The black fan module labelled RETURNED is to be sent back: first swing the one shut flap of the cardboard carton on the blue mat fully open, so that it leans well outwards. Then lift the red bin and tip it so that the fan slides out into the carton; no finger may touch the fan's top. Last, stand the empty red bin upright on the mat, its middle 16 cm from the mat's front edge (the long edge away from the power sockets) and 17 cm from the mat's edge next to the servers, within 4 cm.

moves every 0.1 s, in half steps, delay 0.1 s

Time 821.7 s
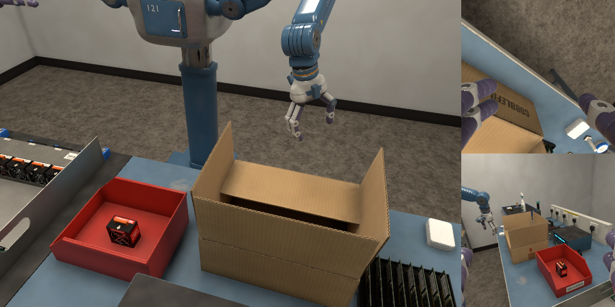C539 R356558465579507439439503421126t500425646i512574647m488574647e324533582 L555620426527596497590476537080t500549645i512452647m488452647e566533504

L506496514502500500500
hold
hold
L502496492498498498500
L493494466496498496500
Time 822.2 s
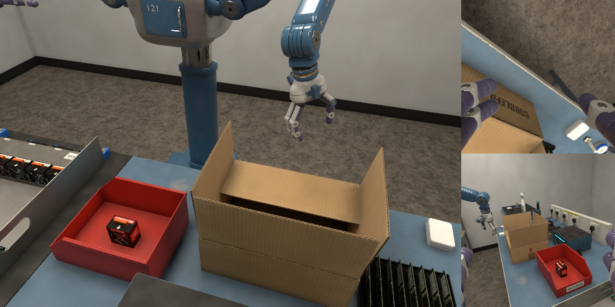C539 R355558465579507439439503421126t500425646i512574647m488574647e324533583 L554620427527596498590476537080t500549645i512452647m488452647e566533504

L480492436494500492500
L470490419490502490500
L466490405488502490500
L466490403488500490500
L466490399488500490500
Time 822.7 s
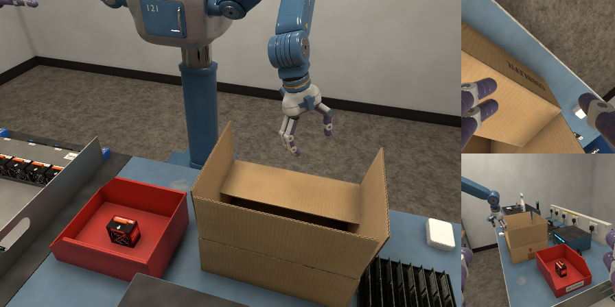C539 R355559465579507439439503421126t500425646i512574647m488574647e324533583 L548618407534594492588472539080t500549645i512452647m488452647e541523487

L464492399488502490500
L464494403486502490500
L466504415488500490500
L475530445494500492500
L481552470
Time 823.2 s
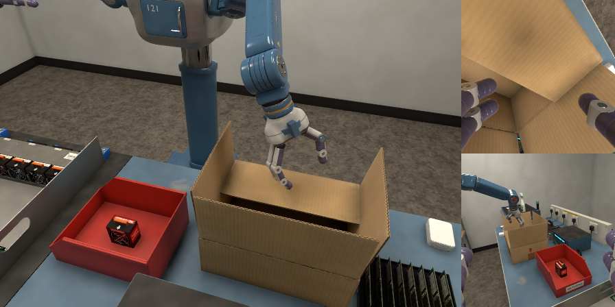C539 R355558465579507439439503421126t500425646i512574647m488574647e324533583 L539618378542589483585467542080t500549645i512452647m488452647e516537470

L494562496498500498500
L504564516
L509558530498500498500
L509548534
L509534536
